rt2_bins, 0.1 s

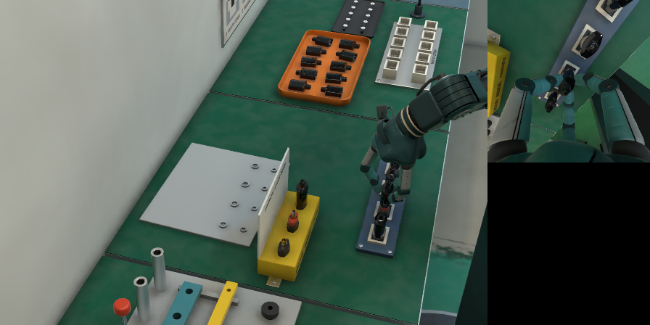R 117 173 68, 5 2 -100, -68 -74 -4, 21, tips 0 -20 152, 15 9 152, -16 9 152. Base. Camera -737 895 979, 71 -34 -62, -43 -90 0

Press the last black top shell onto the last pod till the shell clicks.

0 128 128 126 128 128 128 245 128 128 128 128 128 128 128 128 128 128 128 128
